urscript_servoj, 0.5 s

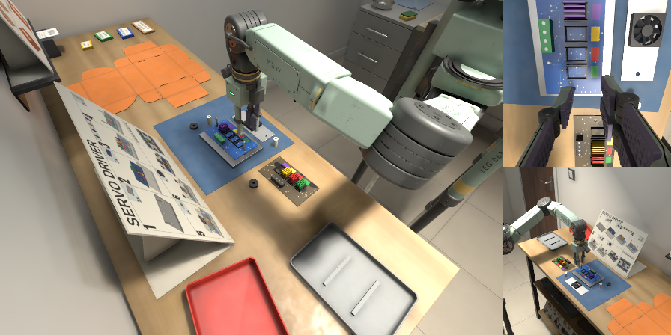R joints -13 111 83 106 69 90 -8, 569 -321 98, 1 -1 -100, -100 -7 -1, 30. Torso joints 619. Base. Camera 870 101 564, -38 -50 -78, -80 60 1
servoj([-0.2277, 1.9303, 1.4484, 1.8469, 1.1989, 1.5775, -0.1465])
rq_move(192)
set_torso([0.619])
set_base([0.000, 0.000, 0.0000])

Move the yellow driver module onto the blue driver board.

servoj([-0.5661, 1.8895, 1.3355, 2.1528, 1.1762, 1.5824, -0.1305])
